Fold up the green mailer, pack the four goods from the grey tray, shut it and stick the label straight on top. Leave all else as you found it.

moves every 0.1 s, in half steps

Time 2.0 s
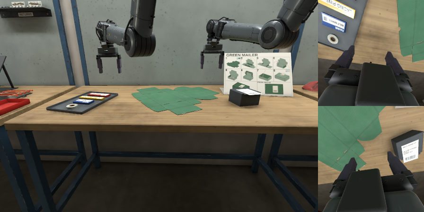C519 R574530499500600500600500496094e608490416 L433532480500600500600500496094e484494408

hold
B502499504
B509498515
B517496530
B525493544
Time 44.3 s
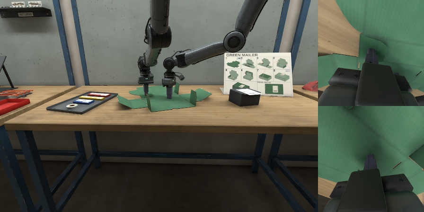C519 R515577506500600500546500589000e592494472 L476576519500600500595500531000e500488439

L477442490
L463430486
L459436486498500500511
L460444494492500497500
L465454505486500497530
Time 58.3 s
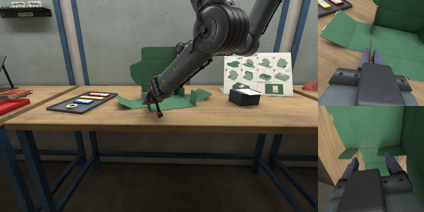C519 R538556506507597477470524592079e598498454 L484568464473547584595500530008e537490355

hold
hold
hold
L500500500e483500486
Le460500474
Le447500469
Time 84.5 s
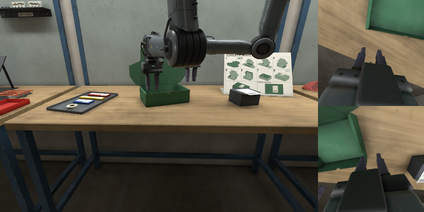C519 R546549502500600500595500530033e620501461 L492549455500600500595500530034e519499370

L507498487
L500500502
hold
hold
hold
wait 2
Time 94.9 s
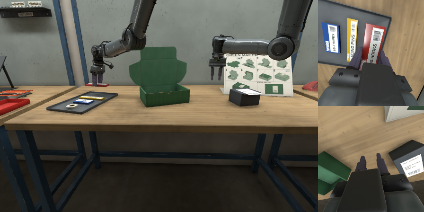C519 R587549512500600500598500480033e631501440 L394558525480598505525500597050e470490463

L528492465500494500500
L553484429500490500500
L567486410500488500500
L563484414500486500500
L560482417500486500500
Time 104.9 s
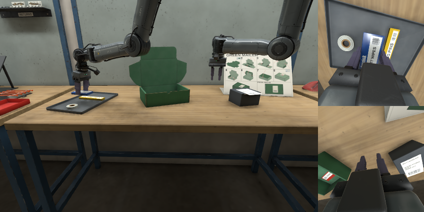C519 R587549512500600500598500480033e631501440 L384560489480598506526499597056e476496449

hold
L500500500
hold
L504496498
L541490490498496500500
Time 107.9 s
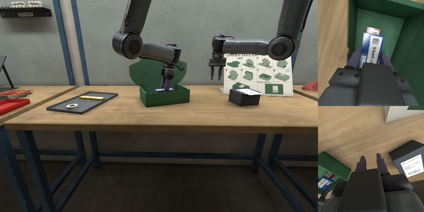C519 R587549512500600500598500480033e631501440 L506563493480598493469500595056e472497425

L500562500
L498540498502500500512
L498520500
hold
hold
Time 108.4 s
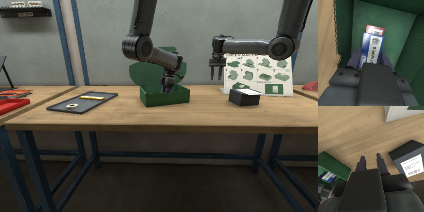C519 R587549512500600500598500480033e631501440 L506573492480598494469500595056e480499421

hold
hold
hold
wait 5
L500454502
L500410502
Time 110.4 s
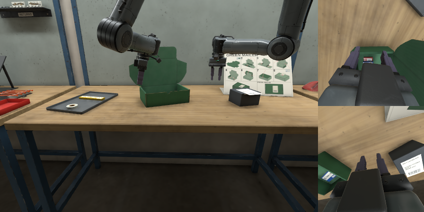C519 R587549512500600500598500480033e631501440 L468547484480598497489500599065e466489403

L396498478500516502500
L395500482500516502500
L394502496500516502500
L397504508500518502500
L397508526500518502500
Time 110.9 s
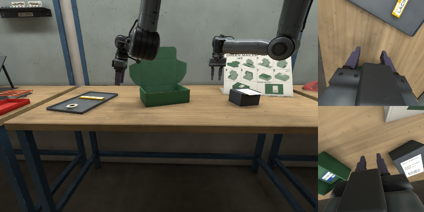C519 R587549512500600500598500480033e631501440 L440547481480598501504500600062e490497405

L404512539500516502496
L410512554500516502500
L416514562500516502500
L415516566500514502500
L420520563500514500500
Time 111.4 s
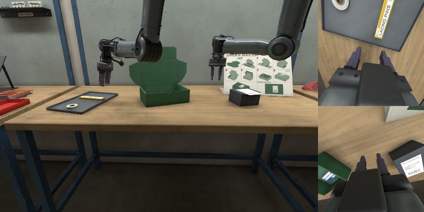C519 R587549512500600500598500480033e631501440 L415551495480598503519501598058e488501432

L435538552502512500500
L454556538502510502500
L480542522
L493514509
hold
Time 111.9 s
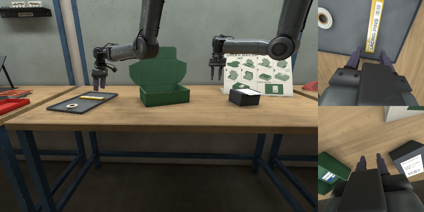C519 R587549512500600500598500480033e631501440 L405560503480598505526501597058e486499446

hold
L475512510
L448524517500498498500
L436524520
L440526516500498500500
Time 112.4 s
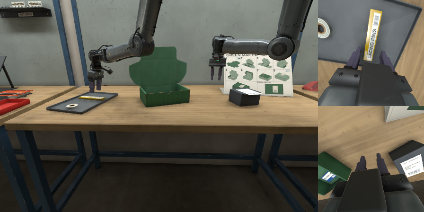C519 R586549513500600500598500480033e631501440 L395564506480598505525500597058e479496454

L459534510
L475538508
L489542505
L498538502
L502524498
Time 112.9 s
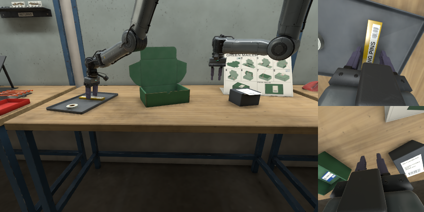C519 R587549512500600500598500480033e631501440 L389575508480598505524500597058e471491461

hold
hold
L500500500502500500497
L500500500
hold
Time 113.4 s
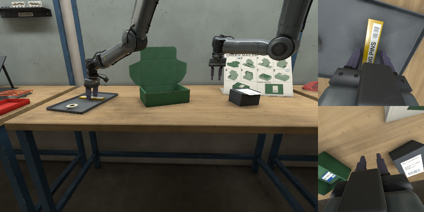C519 R587549512500600500598500480033e631501440 L389576508480598505524500597058e472491460

hold
L500500500500500500497
hold
L500500500500500500497
hold
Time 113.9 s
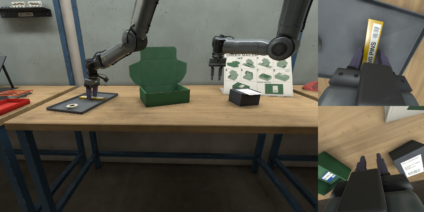C519 R587549512500600500598500480033e631501440 L389576508480598506524500597049e472491460

L500500500498500500497
hold
L500500502500500500497
hold
L500500500500500500497
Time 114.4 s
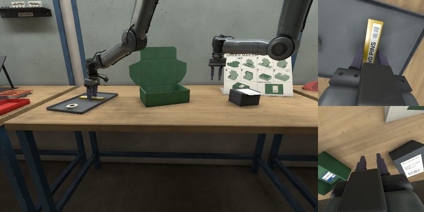C519 R587549512500600500598500480033e631501440 L389576508480598505524500597043e471491461

hold
L500500500500500500497
hold
L500500500500500500497
hold
L500494500500500500497
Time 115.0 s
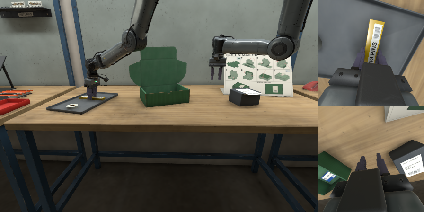C519 R587549512500600500598500480033e631501440 L389576508480598505524500597036e471491461

L500466500500500500497
L500436500500500500497
L500422500500500500497
L500428500500500500497
L500456500
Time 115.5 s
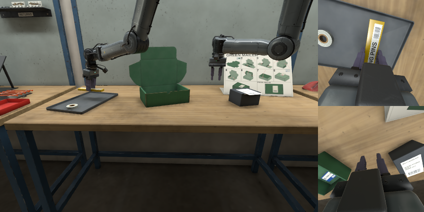C519 R587549512500600500598500480033e631501440 L389560508480598505524500597035e474494457

hold
L500498500
hold
L504498496500498500500
L537492475500494500500
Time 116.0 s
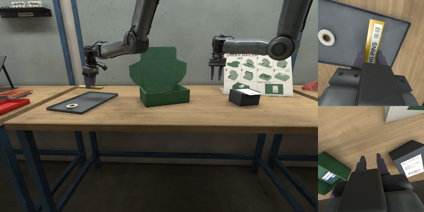C519 R587549512500600500598500480033e631501440 L389558508480598505524500597035e474494456

L575484453500490500500
L594482441500486500500
L592480441500486500500
L590478442500486500500
L592480443498486498500
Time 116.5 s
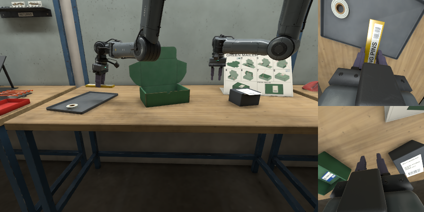C519 R587549512500600500598500480033e631501440 L412552493478598503512500599035e489501433

L594482443498486498500
L594480447500486500500
L599482457500486500500
L604488468500484498500e463470408
L606492484500484498500
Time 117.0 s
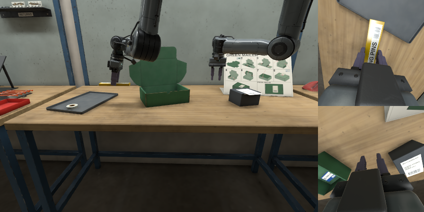C519 R587549512500600500598500480033e631501440 L439547480478598500499500600035e488497405

L608496501500486498500
L609502513500486498500
L611506521498486498500
L608506525498486498500
L608504527500486498500
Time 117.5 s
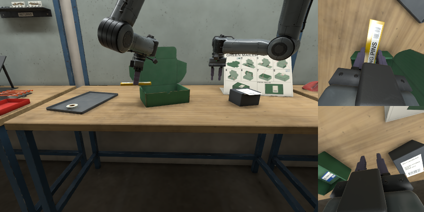C519 R587549512500600500598500480033e631501440 L469548484479598497485500599035e463488405

L610504525500486498500
L608506527500486498500
L606506526500486498500
L604508526500486500500
L586524522500488500500
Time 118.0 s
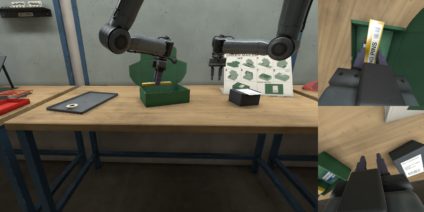C519 R587549512500600500598500480033e631501440 L498550490479598494473500596035e459491426

L565546516500492498500
L535570507500496498500
L512580503
L500566500
L500544500502500500512
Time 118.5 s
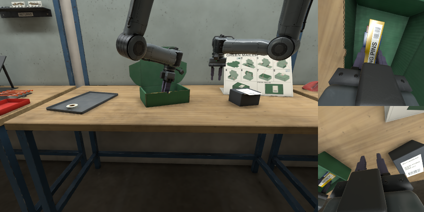C519 R587549512500600500598500480033e631501440 L507567493480598493469501595035e475498425

L498522500
hold
L498500500500500500500
hold
hold
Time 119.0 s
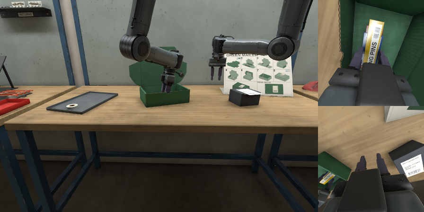C519 R587549512500600500598500480033e631501440 L506570493480598493469500595047e478498423

hold
hold
L500452504
L498408502
L476402498500504500500
L455420488498508500504
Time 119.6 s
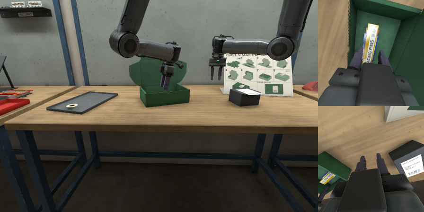C519 R586549513500600500598500480033e631501440 L504555493480598494470499595047e464494429

L430454481498512500500
L404488479500516500507
L394504478500518500500
L394504478500518500509
L393504480500520502500
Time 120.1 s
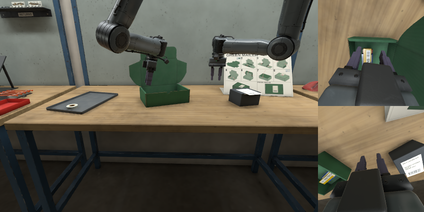C519 R587549512500600500598500480033e631501440 L480549487480598497484500599056e461489411

L391504479500520502503
L390504477500518502500
L390506477500518502500
L390504477500518502500
L392504477500518502505
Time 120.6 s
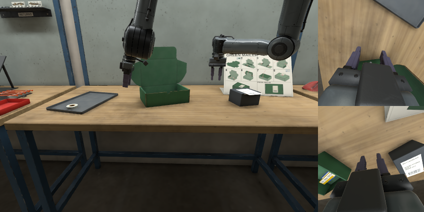C519 R587549512500600500598500480033e631501440 L450550481480598501502500600059e488496402

L390504477500520502500
L392506477500520502503
L394506478500518502500
L394506478500518502500
L392504477500518502500
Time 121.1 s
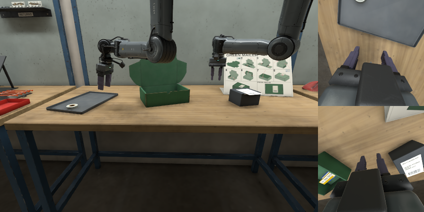C519 R587549512500600500598500480033e631501440 L420551475480598504520500598067e502502423

L394504478500518502505
L393504480500520502500
L391504479500520502503
L391504479500518502500
L395508480500518500500
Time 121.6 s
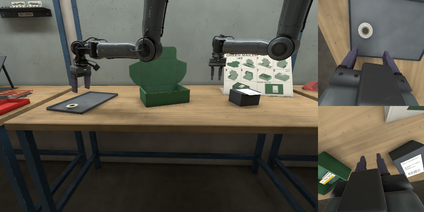C519 R587549512500600500598500480033e631501440 L391553469481598508537500593075e487501441

L413530486500516500500
L437550490500510502500
L470540497500506502500
L492514501
hold
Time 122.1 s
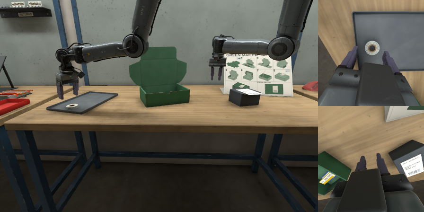C519 R587549512500600500598500480033e631501440 L376561466481598509545500589075e475497446

hold
L506526503
L510548505
L510552505
L504544502
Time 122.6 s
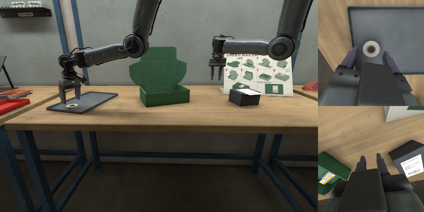C519 R587549512500600500598500480033e631501440 L378569467481598509545500589075e475497447

L500538500
L500534500
L500520500
L500506500
hold
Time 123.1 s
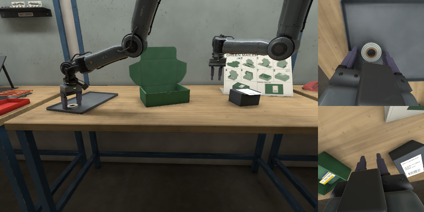C519 R587549512500600500598500480033e631501440 L378576467481598509545500589075e474496448

L500500500500500500497
hold
hold
hold
L500500500500500500497
hold
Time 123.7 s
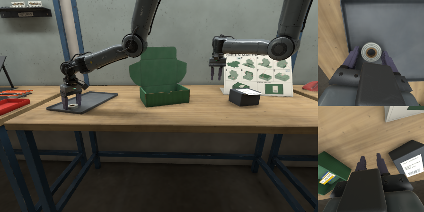C519 R587549512500600500598500480033e631501440 L378576467481598509545500589069e474496448

L500500500500500500497
hold
L500500500500500500497
hold
L500500500500500500497
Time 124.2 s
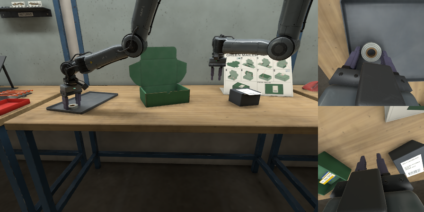C519 R587549512500600500598500480033e631501440 L378576467481598509545500589060e474496448

hold
L500500500500500500497
hold
L500500500500500500497
hold
L500494500500500500497
L500466500500500500497
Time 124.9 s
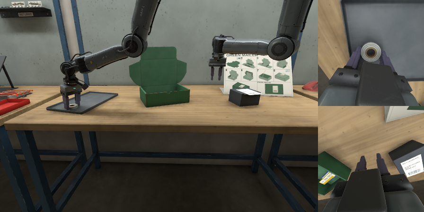C519 R587549512500600500598500480033e631501440 L378575467481598509545500589057e474496448

L498436500500500500497
L498422500
L500428500
L502456500500500498497
hold
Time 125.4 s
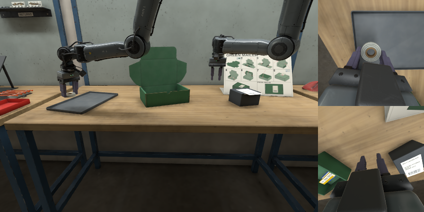C519 R587549512500600500598500480033e631501440 L378558467481598509545500589057e477497445

hold
hold
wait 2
L498500500
L498500498
hold
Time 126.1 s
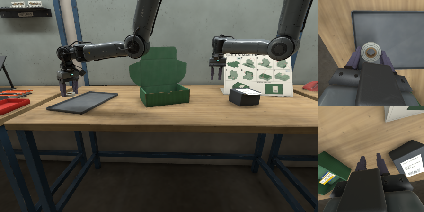C519 R587549512500600500598500480033e631501440 L378558467482598509545500589057e476497446

hold
hold
hold
Le501502490
Le500504478
Le499502474
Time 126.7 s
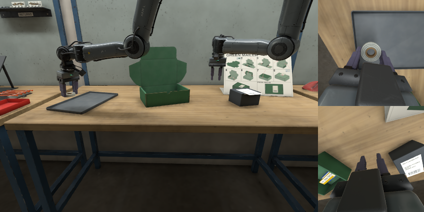C519 R587549512500600500598500480033e631501440 L378558466482598509545500589057e476498443

Le496500476
Le494500477
L500500500502500500500e490500477
L500500500e488498477
Le484496476
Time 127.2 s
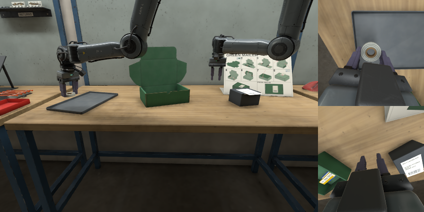C519 R587549512500600500598500480033e631501440 L378558466481598509545500589057e474498436

Le480494476
L523498508500504500500
L564496522500512500500e549514495
L597496534502520498500e574520499
L603494532500522500500e580520502
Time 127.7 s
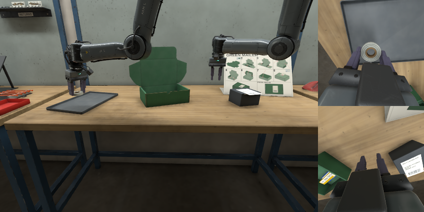C519 R587549513500600500598500480033e631501440 L390557471482598511553500585057e481500433

L599492532500520500500e582516500
L601494534500520500500
L603494534500520498500
L603494532500522498500
L599492534500522500500
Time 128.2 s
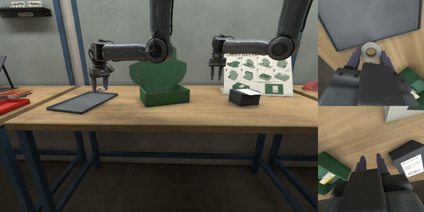C519 R587549512500600500598500480033e631501440 L418555480485598514568500573057e503502431

L599494534500520500500
L601494534500520498500
L601494534500522498500
L601492534500522500500e515492451
L599494532500520500500e499492446
